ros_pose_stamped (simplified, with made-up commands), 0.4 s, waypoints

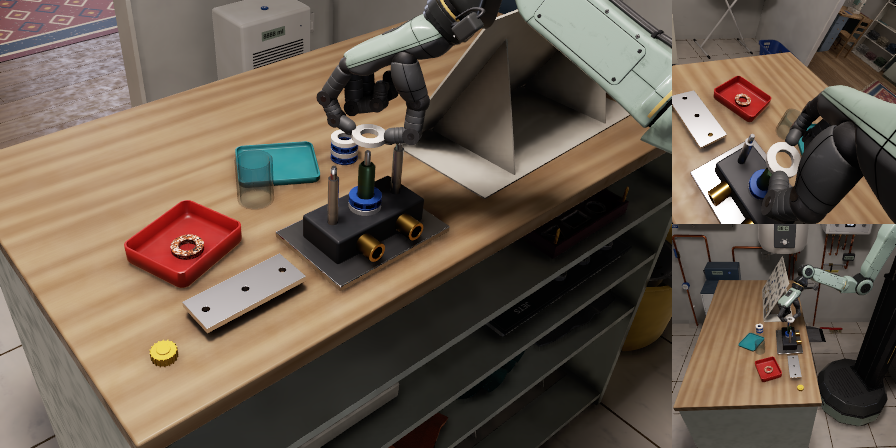R 617 28 155, -4 20 -98, 98 22 1, 22, tips 22 27 129, 23 84 130, 8 54 77, -13 52 68. Camera 208 685 628, 45 -64 -62, -81 -58 2
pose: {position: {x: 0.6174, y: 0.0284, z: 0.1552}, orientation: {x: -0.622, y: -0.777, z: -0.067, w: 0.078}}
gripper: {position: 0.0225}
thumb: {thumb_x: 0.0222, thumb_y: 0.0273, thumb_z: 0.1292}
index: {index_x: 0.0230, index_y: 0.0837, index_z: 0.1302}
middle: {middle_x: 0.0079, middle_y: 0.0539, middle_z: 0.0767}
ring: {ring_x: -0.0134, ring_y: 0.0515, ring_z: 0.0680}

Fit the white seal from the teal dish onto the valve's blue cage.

pose: {position: {x: 0.6186, y: 0.0272, z: 0.1231}, orientation: {x: -0.621, y: -0.777, z: -0.066, w: 0.080}}
gripper: {position: 0.0073}
thumb: {thumb_x: 0.0225, thumb_y: 0.0318, thumb_z: 0.1278}
index: {index_x: 0.0237, index_y: 0.0791, index_z: 0.1291}
middle: {middle_x: 0.0079, middle_y: 0.0540, middle_z: 0.0766}
ring: {ring_x: -0.0133, ring_y: 0.0512, ring_z: 0.0683}
